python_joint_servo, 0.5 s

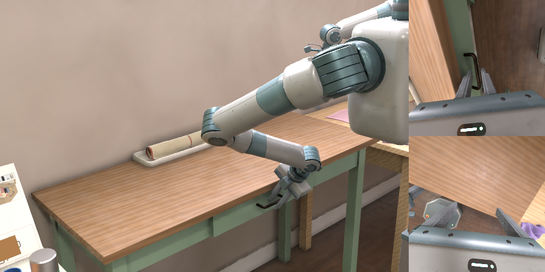R joints 112 58 -123 118 89 -69 43, 541 -338 1078, 8 0 -100, 25 -97 2, 119. L joints 63 11 -126 110 17 -85 35, 473 13 782, 56 0 -83, -83 0 -56, 26. Torso joints 847. Base. Camera -589 1182 1622, 73 -59 -34, -64 -77 -4
right.servo_j([1.952, 1.009, -2.146, 2.064, 1.557, -1.210, 0.757])
right.gripper.move(0.119)
left.servo_j([1.097, 0.185, -2.190, 1.920, 0.297, -1.484, 0.613])
left.gripper.move(0.026)
torso.move(0.847)
base.move(0.000, 0.000, 0.000)

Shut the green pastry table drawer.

left.servo_j([1.107, 0.189, -2.185, 1.979, 0.298, -1.534, 0.620])
